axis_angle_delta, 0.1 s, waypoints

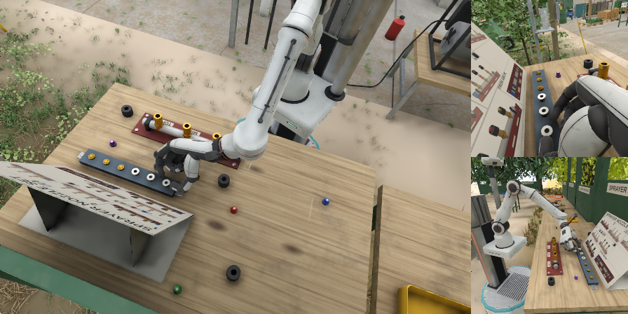R 738 -12 28, 66 -6 -75, -9 -100 0, 18, tips 24 39 155, 24 95 157, 8 62 105, -14 57 94, -30 56 84. Camera 946 340 767, -47 -29 -83, -64 76 9

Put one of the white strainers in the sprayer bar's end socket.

position: 0.5 0.0 -0.8; rotation: -0.12 -0.99 0.09 0.2; gripper: 1.9; thumb: 0.1 0.0 0.0; index: 0.0 -0.1 0.0; middle: 0.0 0.0 0.0; ring: 0.1 0.0 0.0; little: 0.1 0.0 0.1
